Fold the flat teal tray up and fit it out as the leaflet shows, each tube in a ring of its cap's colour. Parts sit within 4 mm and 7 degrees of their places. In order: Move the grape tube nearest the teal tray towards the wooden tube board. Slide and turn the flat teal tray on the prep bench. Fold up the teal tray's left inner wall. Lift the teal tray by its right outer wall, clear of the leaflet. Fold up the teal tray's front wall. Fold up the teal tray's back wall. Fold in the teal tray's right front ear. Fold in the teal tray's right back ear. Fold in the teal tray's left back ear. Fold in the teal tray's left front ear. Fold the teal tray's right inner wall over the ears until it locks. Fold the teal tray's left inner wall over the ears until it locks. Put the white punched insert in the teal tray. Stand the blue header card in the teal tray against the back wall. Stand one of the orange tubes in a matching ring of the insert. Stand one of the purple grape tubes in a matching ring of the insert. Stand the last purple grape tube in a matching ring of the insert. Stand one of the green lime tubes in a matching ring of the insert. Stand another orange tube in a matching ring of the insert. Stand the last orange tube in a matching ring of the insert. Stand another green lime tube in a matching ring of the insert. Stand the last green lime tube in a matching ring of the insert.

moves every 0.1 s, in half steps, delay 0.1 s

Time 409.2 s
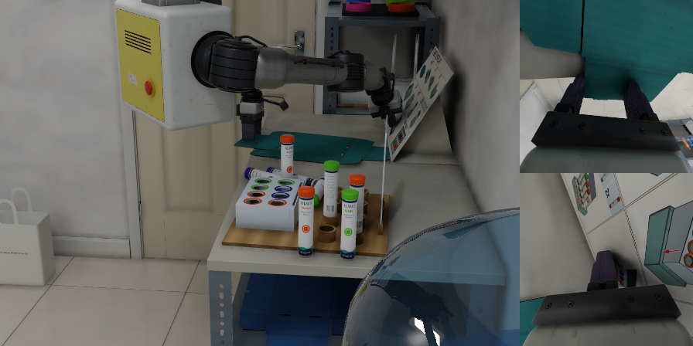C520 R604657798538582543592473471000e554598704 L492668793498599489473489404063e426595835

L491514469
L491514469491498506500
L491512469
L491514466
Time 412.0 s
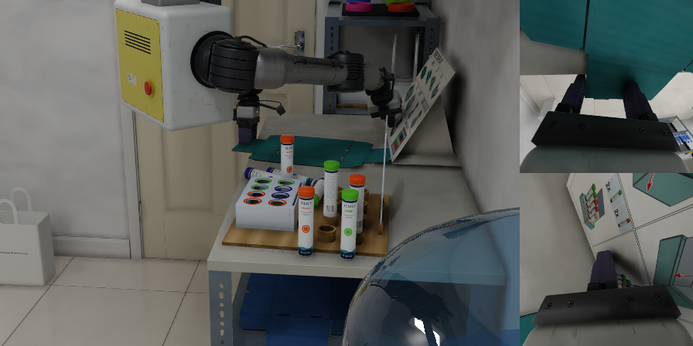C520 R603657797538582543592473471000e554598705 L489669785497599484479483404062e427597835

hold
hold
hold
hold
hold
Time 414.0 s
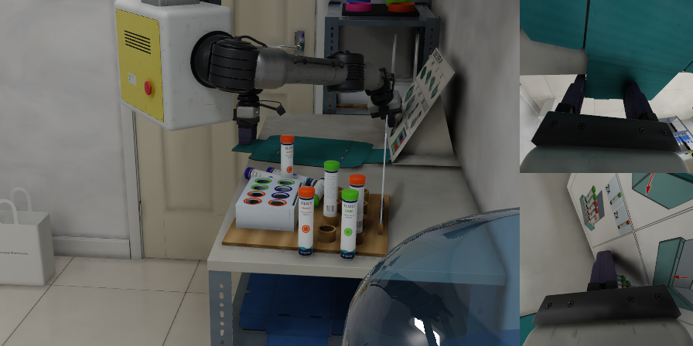C520 R603657797538582543592473471000e554598704 L489669785497599484479483404061e427597835

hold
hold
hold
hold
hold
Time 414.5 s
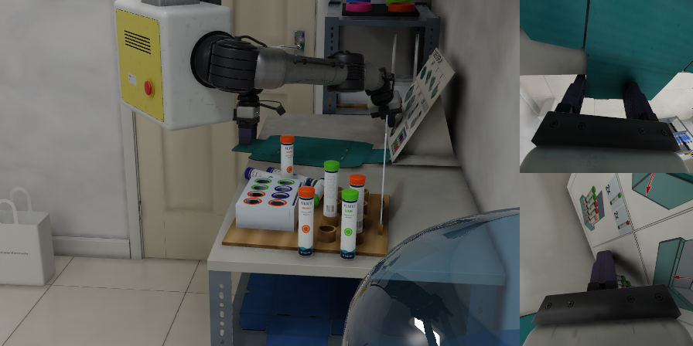C520 R603657797538582543592473471000e554598704 L489669784497599483479483404062e427597835

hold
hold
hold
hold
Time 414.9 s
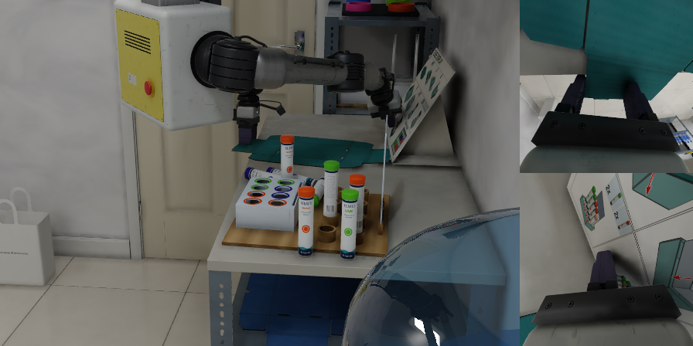C520 R603657797538582543592473471000e554598704 L489669785497599484479483404061e427597835

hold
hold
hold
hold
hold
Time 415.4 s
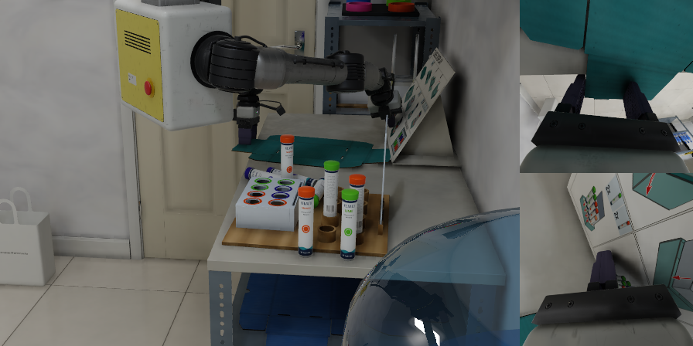C520 R603657797538582543592473471000e554598704 L489669785497599484479483404061e427597835

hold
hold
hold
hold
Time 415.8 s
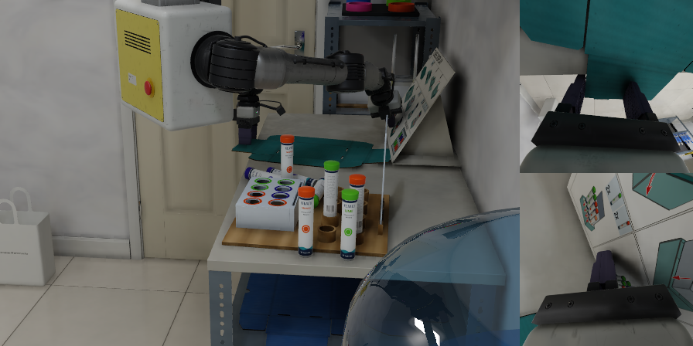C520 R603657797538582543592473471000e554598704 L489669784497599483479483404062e427597835

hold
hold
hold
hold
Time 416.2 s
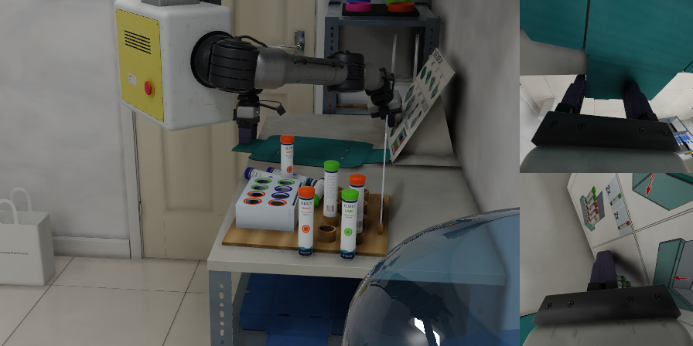C520 R603657797538582543592473471000e554598704 L489669784496599484479483404061e427597835

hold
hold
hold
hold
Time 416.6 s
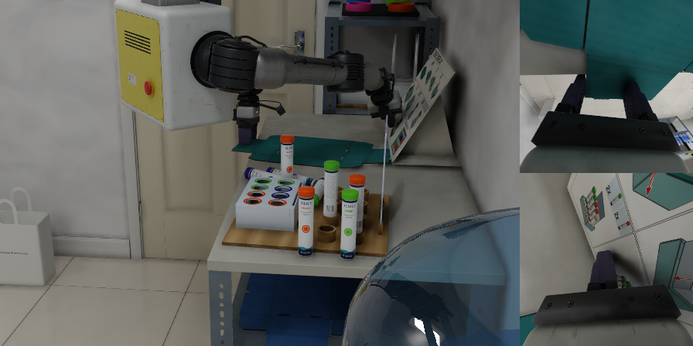C520 R603657797538582543592473471000e554598704 L489669784497599483479483404062e427597835

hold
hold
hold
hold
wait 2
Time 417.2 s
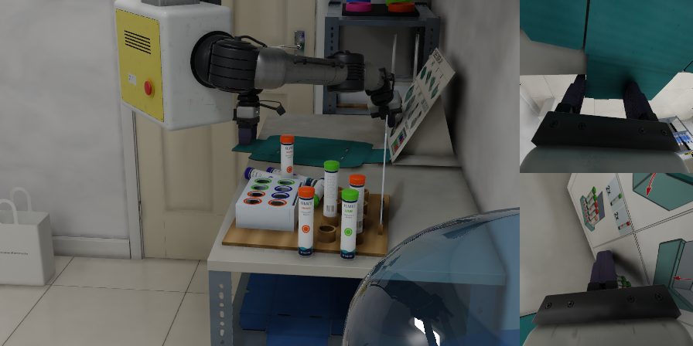C520 R603657797538582543592473471000e554598704 L489669785497599484479483404061e427597835

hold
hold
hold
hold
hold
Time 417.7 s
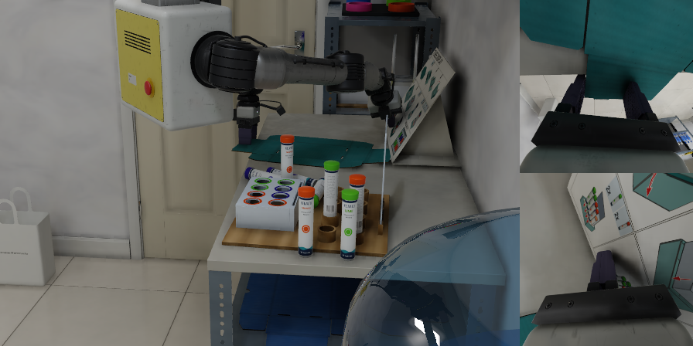C520 R603657797538582543592473471000e554598704 L489669785497599484479483404062e427597835

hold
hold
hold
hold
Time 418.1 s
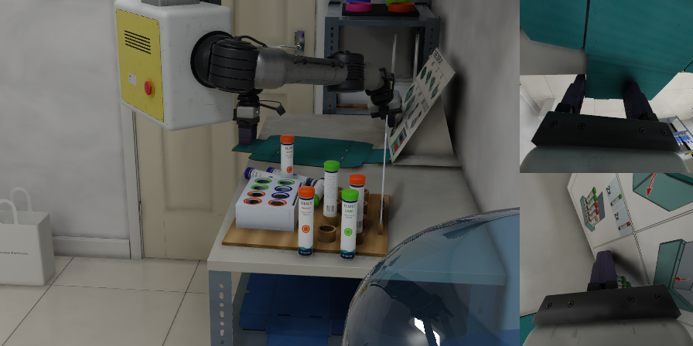C520 R603657797538582543592473471000e554598704 L489669785497599483479483404062e427597835

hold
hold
R506504478
R487498471
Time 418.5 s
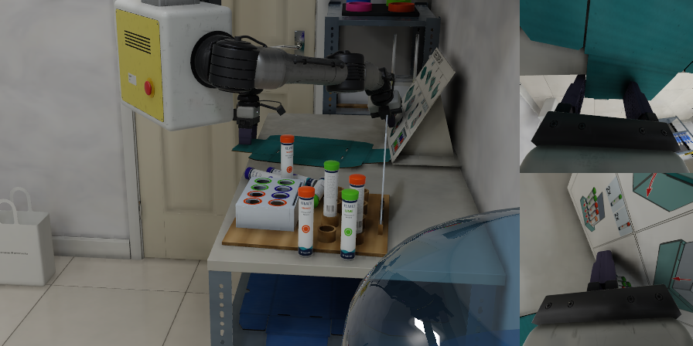C520 R603657796538582543592472471000e556597703 L489669785496599483479483404061e427597835

R468492468
R453486473
R446482474e532460463
R448484466497500501500e529460461
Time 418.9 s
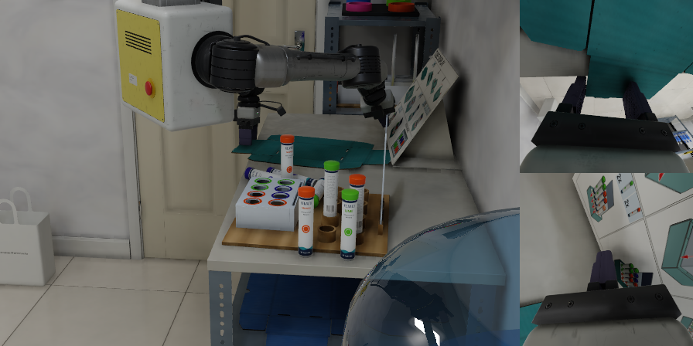C520 R594654790540581542591471471000e564590694 L489669783496599483480483404060e427597835

R462490439493498503500e535466447
R473498415490498505500e539468433
R479502397487498506500e539468425
R479504393485496505500
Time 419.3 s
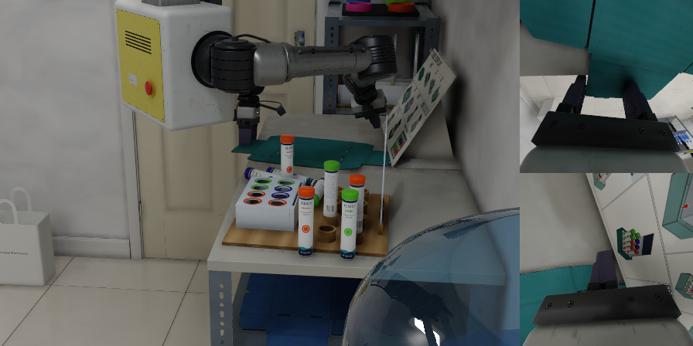C520 R587653774537585537592471474000e572583681 L489669783496599483480483404060e427597835

R480506391484496507500
R479506390484498507500
R479504390485498505500
R480506391485498505500e517478423
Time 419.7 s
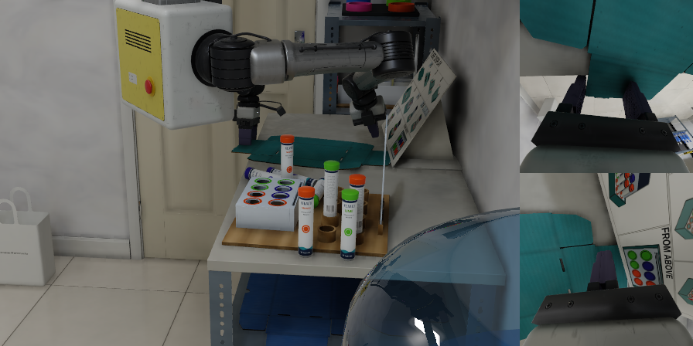C520 R583654751533590529594472479000e577579663 L489669783496599483480483404060e427597835

R486508393484498507500e512476427
R494508400486496508500
R505514416490498505500
R519520434
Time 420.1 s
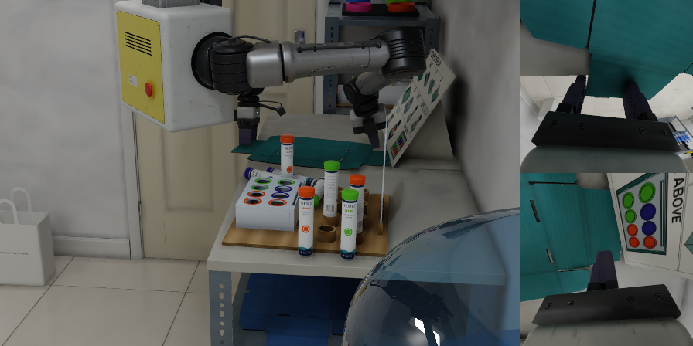C520 R581656730529593521595475483000e579576648 L489669783496599483480483404060e427597835

R531526451497500501500
R538528458
R542528463e500510469
R543528465e500508474 L500500500
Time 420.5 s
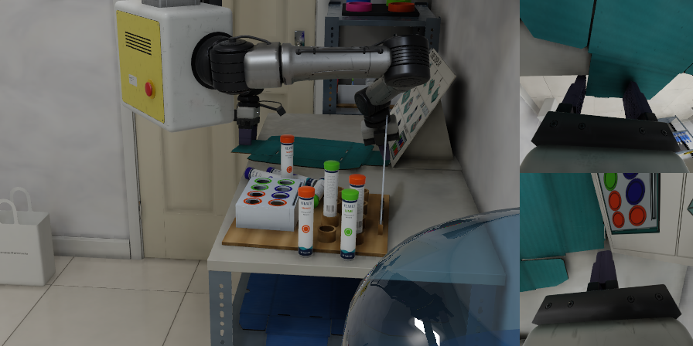C520 R589662720528594520595475483000e580578640 L489669783496599483480483404060e427597835

R542526474e500512481
R537526483e499512490
R536524494
R536522506
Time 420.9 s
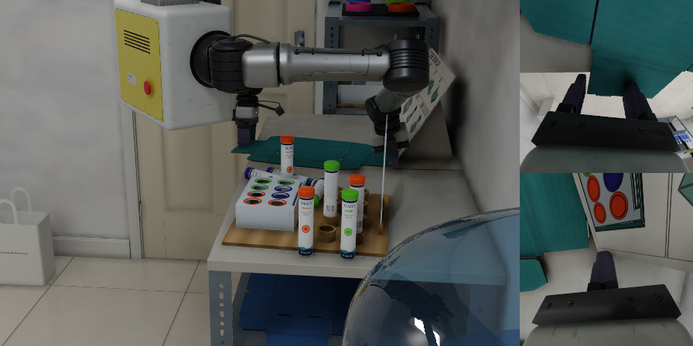C520 R592664718527594523596476485000e580579637 L488669784496599483480483404060e427597835

R537522516495502497500 L507498493
R510496504500500500505 L511498502
hold
hold
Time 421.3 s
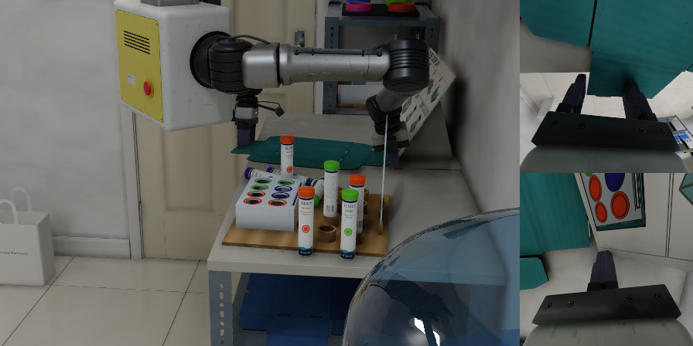C520 R592663719525594523596478486000e580579637 L489669784496599483480483404060e427597835

hold
hold
hold
hold
hold
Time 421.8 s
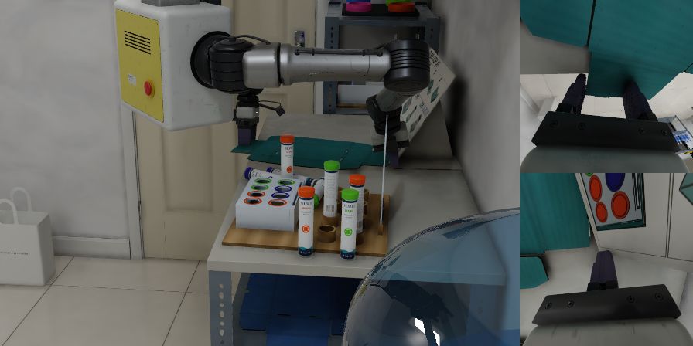C520 R592663719525594523596477486000e580579637 L489669784496599483480483404060e427597835

hold
hold
R513498501
hold
hold
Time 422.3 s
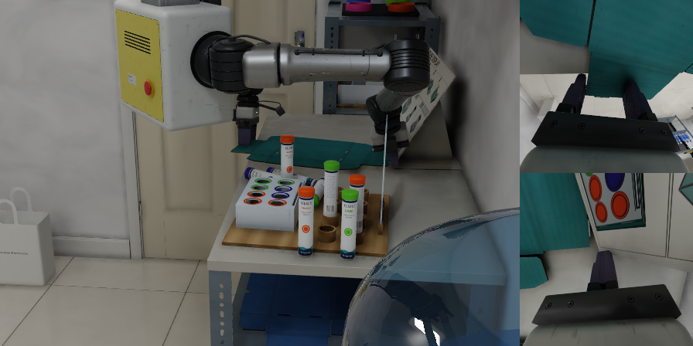C520 R592664718525594523596478486000e580579637 L489669784496599483480483404060e427597835

hold
hold
hold
hold
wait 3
